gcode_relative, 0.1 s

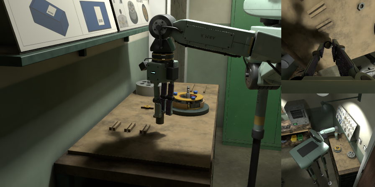R 677 118 950, 1 1 -100, -87 -50 -1, 24. Camera 997 931 1244, -29 -92 -27, -95 30 -1

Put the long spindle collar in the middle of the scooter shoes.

G91 G1 X-15.4 Y-15.2 Z6.4 A0.0 B0.0 C0.0 S15.2
